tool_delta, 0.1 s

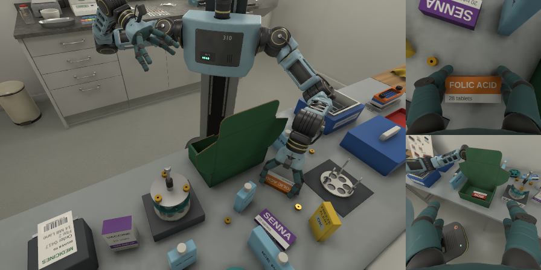R -130 290 691, 70 58 -42, -56 7 -83, 112, tips 19 -66 131, 19 66 131, -19 66 131, -19 -66 131. L 262 587 403, -21 93 -31, -82 0 57, 77, tips 19 49 133, 19 -44 134, -19 -60 131, -19 59 132. Base. Camera 1430, 2 68 73, 100 -3 0

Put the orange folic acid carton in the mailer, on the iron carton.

R500500500t500500500i500500500m500500500r500500500 L505499488500500500501t500500500i500500500m500515503r500485503 B500500500
